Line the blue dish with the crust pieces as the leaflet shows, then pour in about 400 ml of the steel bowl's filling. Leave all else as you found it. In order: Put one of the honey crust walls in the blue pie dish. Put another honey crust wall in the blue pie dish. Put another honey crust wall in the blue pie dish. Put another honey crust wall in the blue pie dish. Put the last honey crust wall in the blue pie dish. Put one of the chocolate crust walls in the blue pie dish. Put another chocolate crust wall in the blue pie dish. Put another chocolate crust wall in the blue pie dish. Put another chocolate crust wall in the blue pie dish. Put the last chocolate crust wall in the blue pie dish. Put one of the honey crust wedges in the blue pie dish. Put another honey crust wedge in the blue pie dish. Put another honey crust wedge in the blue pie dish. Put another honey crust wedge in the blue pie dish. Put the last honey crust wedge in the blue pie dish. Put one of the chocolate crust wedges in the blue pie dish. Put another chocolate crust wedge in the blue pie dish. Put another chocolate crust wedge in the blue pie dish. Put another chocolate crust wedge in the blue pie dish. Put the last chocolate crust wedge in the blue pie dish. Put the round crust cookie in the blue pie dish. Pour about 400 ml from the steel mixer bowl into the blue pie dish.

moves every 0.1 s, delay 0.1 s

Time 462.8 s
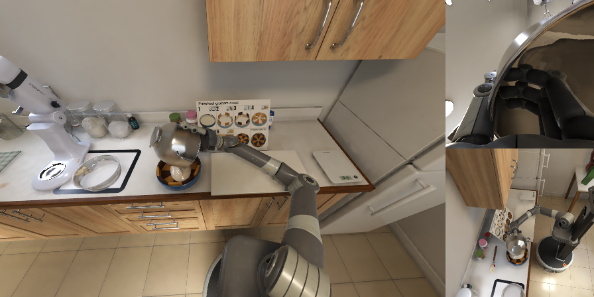C547 R454608371418451472453587484003t500452688i530482636m500478634r470485639e590651331 E511547

hold
hold
hold
hold
hold
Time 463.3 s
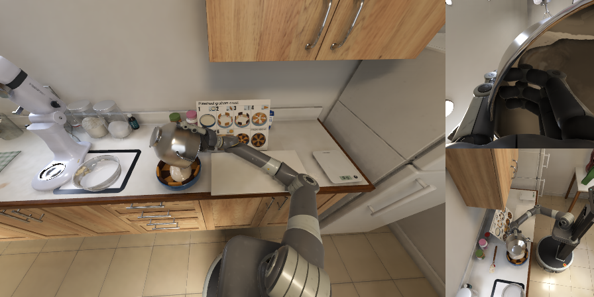C547 R454607371418451472453587484003t500452688i530482636m500478634r470485639e590651331 E511547

hold
hold
hold
hold
hold
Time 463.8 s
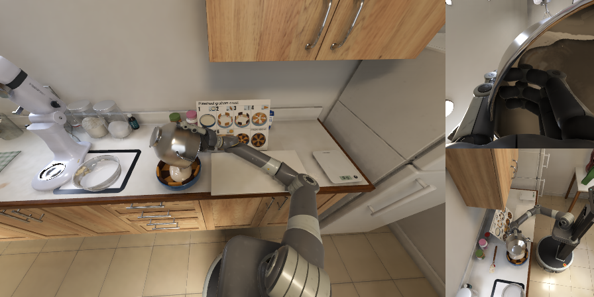C547 R454607371418451472453587484003t500452688i530482636m500478634r470485639e590651331 E511547

hold
hold
hold
hold
hold
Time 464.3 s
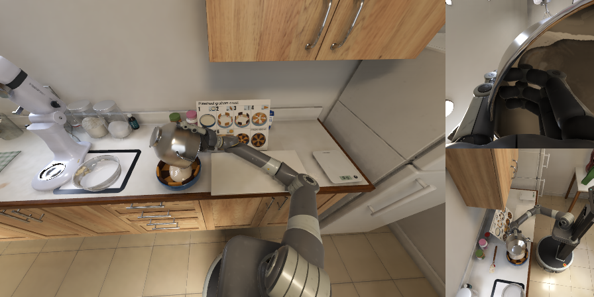C547 R454607371418451472453587484003t500452688i530482636m500478634r470485639e590651331 E511547

hold
hold
hold
hold
hold
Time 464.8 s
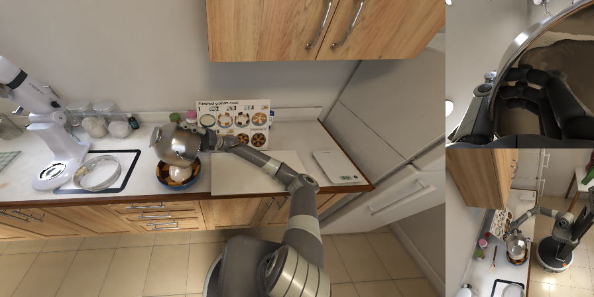C547 R454607371418451472453587484003t500452688i530482636m500478634r470485639e590651331 E511547

hold
hold
R501497500499500503500
R502496500499500504500
R504495500499500505500
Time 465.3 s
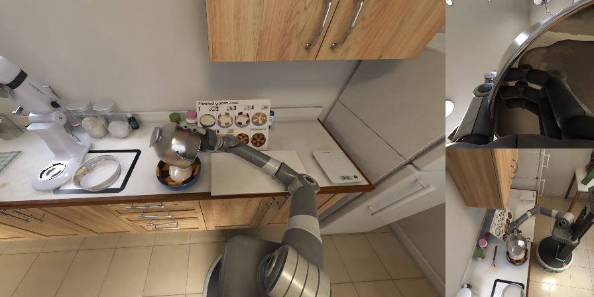C547 R454607371418450472453587484003t500452688i530482636m500478634r470485639e590652331 E511547

R505494500498500505500
R505493501498500506500
R506494502498500507500e498505499
R500499501499500502500
hold
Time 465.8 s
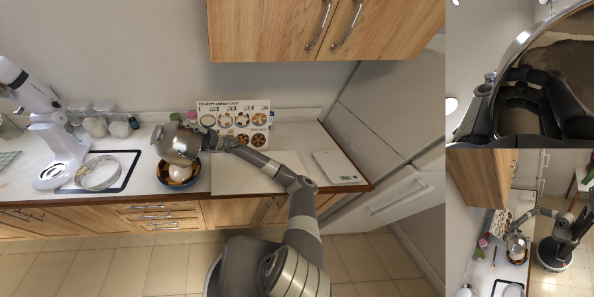C547 R456606372420447473449585484003t500452688i530482636m500478634r470485639e590654331 E511547

hold
R502497501
hold
R501498501499500502500
Re501495501
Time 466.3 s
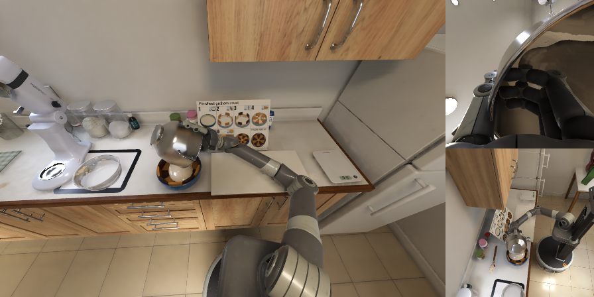C547 R456606372420447473450585484003t500452688i530482636m500478634r470485639e590653332 E511547

hold
R502494500
Re501493502
Re501495501
Re499502500
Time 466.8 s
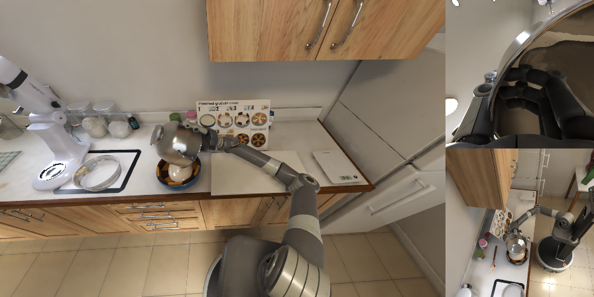C547 R456606372420447473450585484003t500452688i530482636m500478634r470485639e591649332 E511547

Re499504499
hold
hold
hold
hold
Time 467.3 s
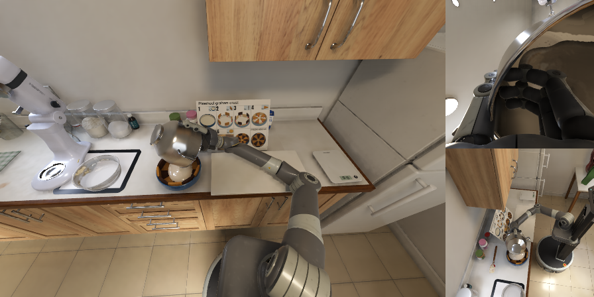C547 R456606372420447473449585484003t500452688i530482636m500478634r470485639e591649332 E511547

hold
hold
hold
hold
Re502492502
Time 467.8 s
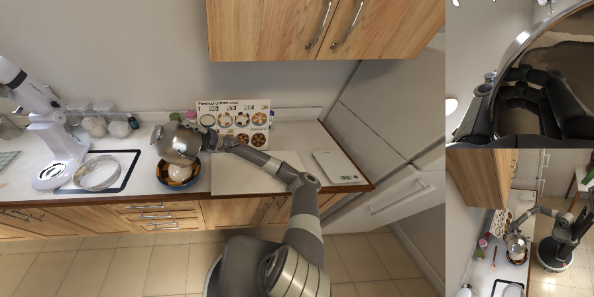C547 R456606372420447473449585484003t500452688i530482636m500478634r470485639e591649332 E511547

Re504480504
Re505470506
Re506459508
Re506445511
Re506432513
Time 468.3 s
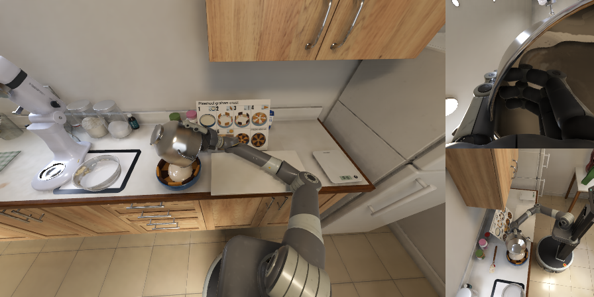C547 R456606372420447473450585484003t500452688i530482636m500478634r470485639e591648332 E511547

Re502444509
Re498461506
Re495454507
Re492439508
Re490429509
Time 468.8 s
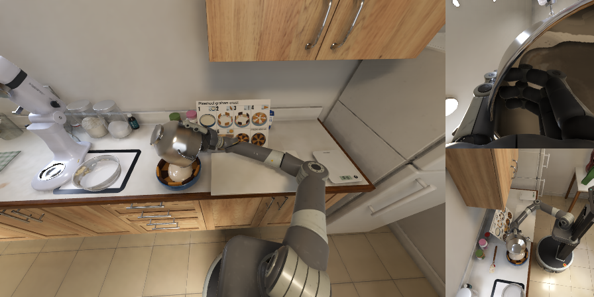C547 R456606372420447473449585484003t500452688i530482636m500478634r470485639e593633335 E511547

Re489426510
Re489426510
Re489425510
Re488424510
Re488424510
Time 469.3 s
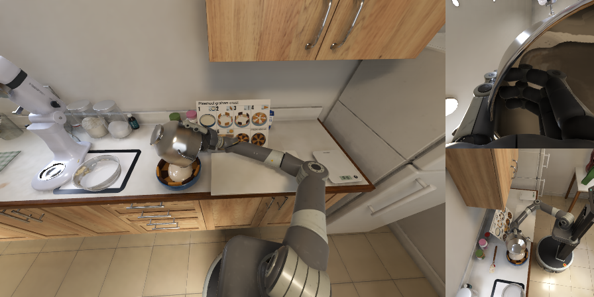C547 R456606372420447473449585484003t500452688i530482636m500478634r470485639e593633335 E511547

Re488423510
Re488423510
Re488423510
Re488423510
Re488423510
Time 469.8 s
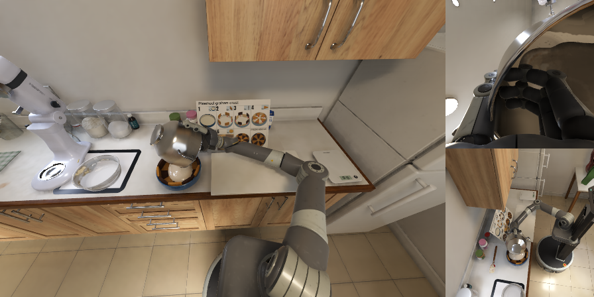C547 R456606372420447473449585484003t500452688i530482636m500478634r470485639e593633335 E511547

Re488423510
Re488423510
Re488423510
hold
hold
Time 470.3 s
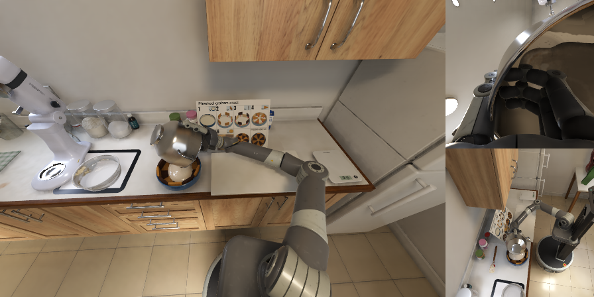C547 R456606372420447473449585484003t500452688i530482636m500478634r470485639e593633335 E511547

hold
Re500493501
Re499481503
Re498468505
Re496455507
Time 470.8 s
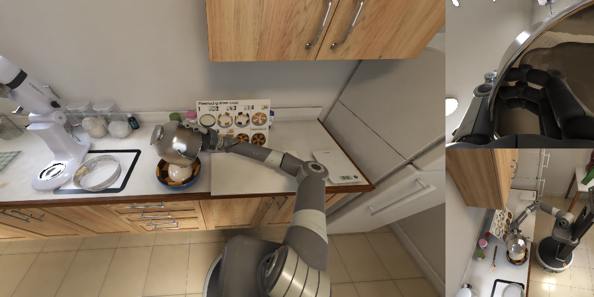C547 R456606372420447473449585484003t500452688i530482636m500478634r470485639e593633335 E511547

Re493441508
Re490431509
Re489426510
Re489426510
Re489425510
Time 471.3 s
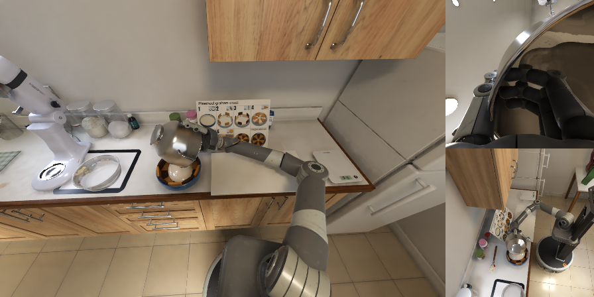C547 R456606372420447473449585484003t500452688i530482636m500478634r470485639e593633335 E511547

Re488425510
Re488424510
Re488424510
Re488424510
Re488424510
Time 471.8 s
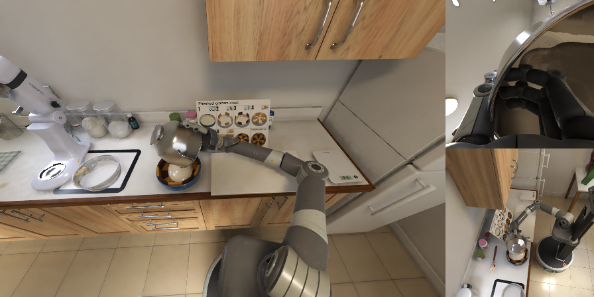C547 R456606372420447473449585484003t500452688i530482636m500478634r470485639e593633335 E511547

Re488424510
Re488424510
Re488424510
Re488424510
Re488424510
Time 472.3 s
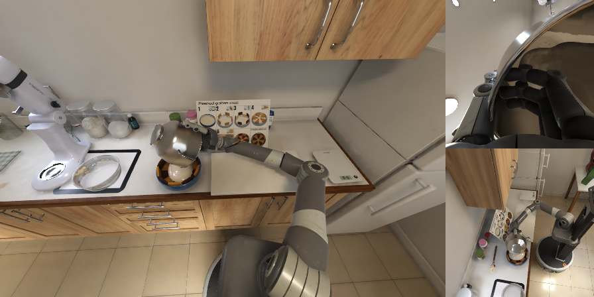C547 R456606372420447473449585484003t500452688i530482636m500478634r470485639e593633335 E511547

Re488424510
hold
hold
hold
hold
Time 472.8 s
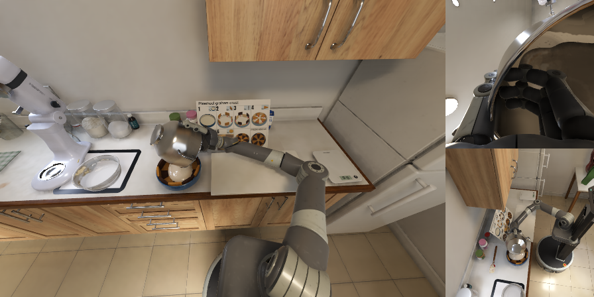C547 R456606372420447473449585484003t500452688i530482636m500478634r470485639e593633335 E511547

Re499498500
hold
R500498499e498498500
Re498498499
Re498497499
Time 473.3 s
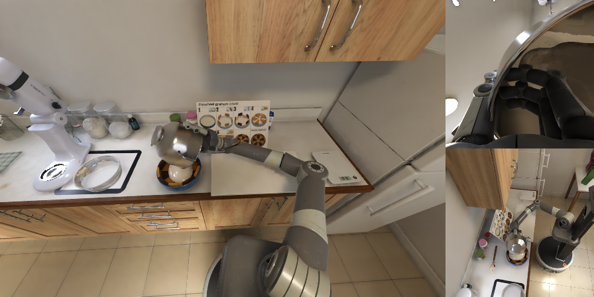C547 R456608372420447473449585484003t500452688i530482636m500478634r470485639e593633335 E511547

Re498497500
Re498497500
Re497498499
Re497497498
Re496494499
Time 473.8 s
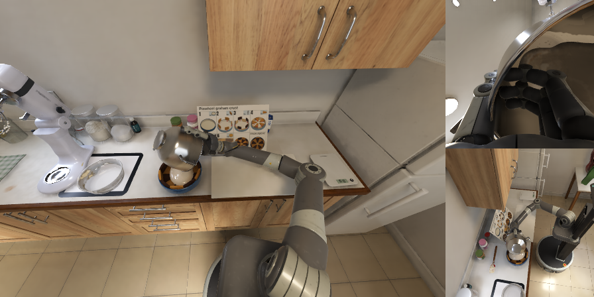C547 R456615372420447473449585484003t500452688i530482636m500478634r470485639e592637335 E511547

Re496493499
Re496493499
Re496495498
Re496495498
Re496494498
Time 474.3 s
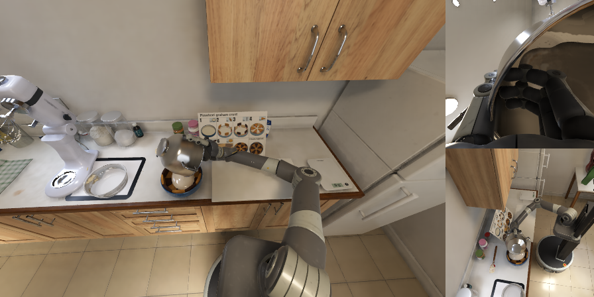C547 R456627372420447473449585484003t500452688i530482636m500478634r470485639e591643334 E511547

Re496493499
Re496493499
Re495493497
Re497499498
Re496498497
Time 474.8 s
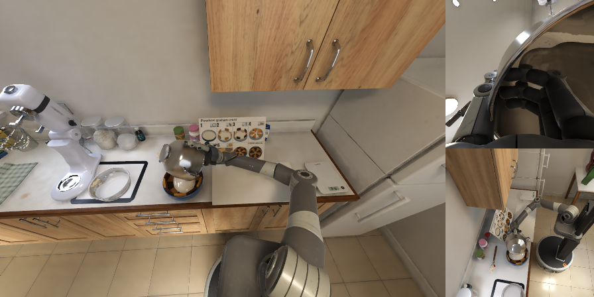C547 R456635372420447473449585484003t500452688i530482636m500478634r470485639e589646334 E511547

Re495493498
Re495494498
Re495495498
Re495495498
Re495494498
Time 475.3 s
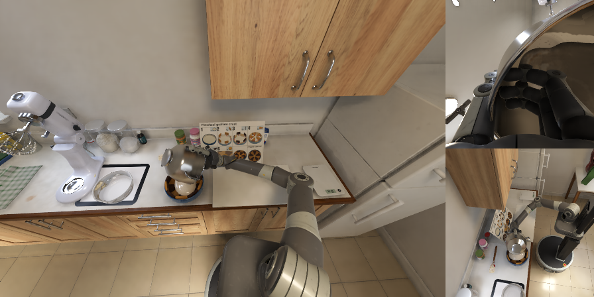C547 R456645371420447473449585484003t500452688i530482636m500478634r470485639e587652333 E511547

Re496497498
hold
R499497500e499500498
Re498500498
R500496499
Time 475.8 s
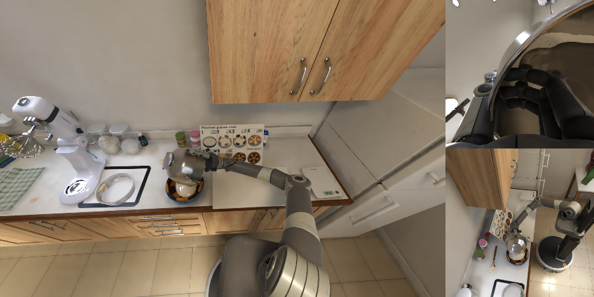C547 R456650372420447473449585484003t500452688i530482636m500478634r470485639e585655333 E511547

hold
R500497499
hold
hold
hold
